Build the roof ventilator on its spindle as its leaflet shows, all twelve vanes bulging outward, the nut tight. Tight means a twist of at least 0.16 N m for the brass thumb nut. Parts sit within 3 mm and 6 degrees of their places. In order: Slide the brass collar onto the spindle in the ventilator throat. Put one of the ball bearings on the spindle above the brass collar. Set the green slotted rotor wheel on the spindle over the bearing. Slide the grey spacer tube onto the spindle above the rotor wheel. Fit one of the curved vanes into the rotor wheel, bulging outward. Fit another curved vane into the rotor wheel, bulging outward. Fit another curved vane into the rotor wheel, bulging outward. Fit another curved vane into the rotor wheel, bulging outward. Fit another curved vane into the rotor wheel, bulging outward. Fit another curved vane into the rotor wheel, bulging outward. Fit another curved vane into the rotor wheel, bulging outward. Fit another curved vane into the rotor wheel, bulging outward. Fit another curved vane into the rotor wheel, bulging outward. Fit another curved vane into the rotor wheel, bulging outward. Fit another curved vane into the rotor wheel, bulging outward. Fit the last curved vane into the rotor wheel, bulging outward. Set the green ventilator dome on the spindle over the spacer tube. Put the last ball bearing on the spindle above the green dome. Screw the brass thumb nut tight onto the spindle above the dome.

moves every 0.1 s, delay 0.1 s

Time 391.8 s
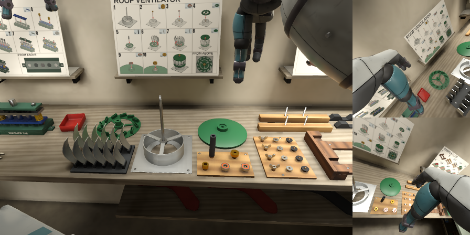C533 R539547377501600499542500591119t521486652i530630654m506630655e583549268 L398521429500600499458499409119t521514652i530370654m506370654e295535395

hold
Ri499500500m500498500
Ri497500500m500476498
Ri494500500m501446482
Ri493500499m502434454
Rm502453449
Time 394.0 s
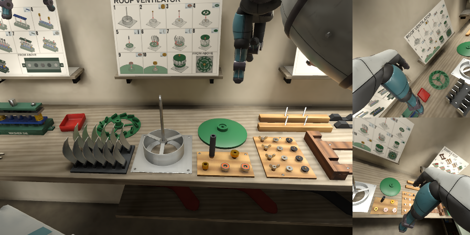C533 R539547377501600499542500591083t521486652i522625654m508555593e583549269 L398521429500600499458499409083t521514652i522374654m508445593e295535395

R498500505 L498500505 B496496500
R498500505 L498499505 B495495500
R497500507 L497499507 B494494500
R496500510 L496500510 B493492500
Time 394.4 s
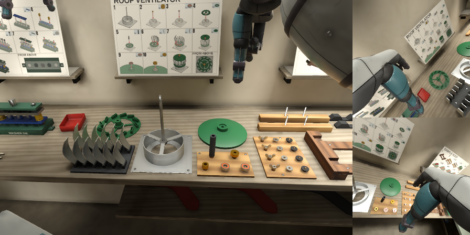C533 R539547377501600499542500591083t521486652i522625654m508555593e583548269 L398521429500600499458499409083t521514652i522374654m508445593e296536394

R496500511 L495500511 B492491500
R496500512 L495500512 B491491500
R495500512 L495500512 B491490500
R494500513 L494500513 B490489500
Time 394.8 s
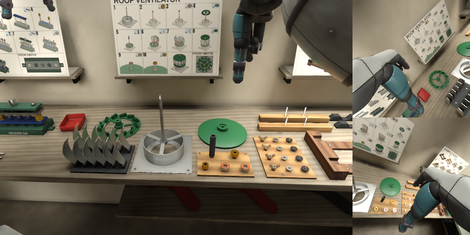C533 R539547377500600499542501591083t521486652i522625654m508555593e584547269 L398521429500600499458499409083t521514652i522374654m508445593e297537389

R494500515 L494500515 B489488501
R494500515 L495500516 B488488501
R493499515 L494500515 B488488500
R493500515 L493500515 B488488500
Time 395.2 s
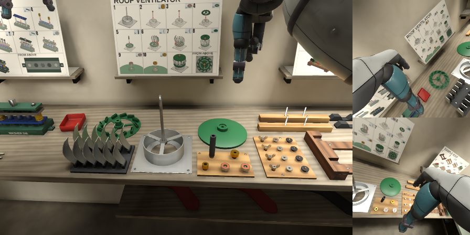C533 R539547378500600499542501591083t521486652i522625654m508555593e586546270 L397521429500600499458499409083t521514652i522374654m508445593e300538384

R493500516 L493500516 B489488500
R494500516 L494500516 B489487500
R494500516 L494500516e499499499 B489487500
R494500515 L495500515 B488488500
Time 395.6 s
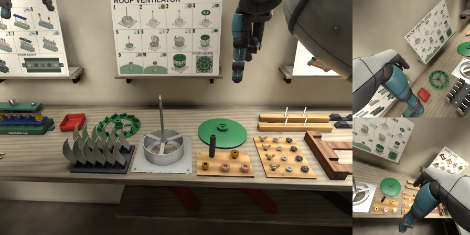C533 R539547378501600499542501591083t521486652i522625654m508555593e587545269 L397520430500600499458499409083t521514652i522374654m508445593e302539378

R494500513 L494500513 B489489500
R494500513 L493501513 B490490500
R494500513 L494500513 B491490500
R495501513 L496500513 B491491500
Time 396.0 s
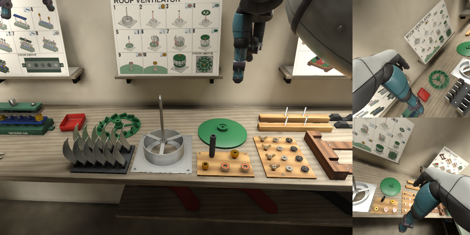C533 R539547377501600499542500591083t521486652i522625654m508555593e588544269 L397520429500600499458499409083t521514652i522374654m508445593e305539372

R496501511e497495506 L497500510 B492492500
R497500508e497496506 L496500508 B493493500
R497499506e498497504 L496500507 B495494500
R497500506e498500506 L497500507 B496495501
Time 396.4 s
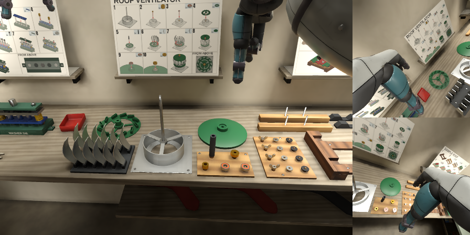C533 R539547377501600499542501591083t521486652i522625654m508555593e588542268 L397521429500600499458499409083t521514652i522374654m508445593e307539368

R499500505e498498504 L499501506 B497496500
R499501504e499500503 B498498500
hold
hold
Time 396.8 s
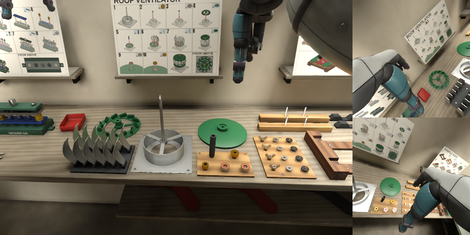C533 R539547377501600499542500591083t521486652i522625654m508555593e588542268 L398521429500600499458499409083t521514652i522374654m508445593e308539366

hold
L499500501
hold
hold
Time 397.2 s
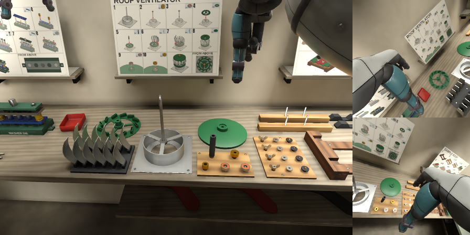C533 R538547377501600499542500591083t521486652i522625654m508555593e588542268 L397521429500600499458499409083t521514652i522374654m508445593e308539366

hold
hold
R500514499502502502500t500502501i499498501 L503512504500498498500t500498501i500502501
R500530498504505505500t500505501i499494500 L507525508500495496500t500495501i500506500
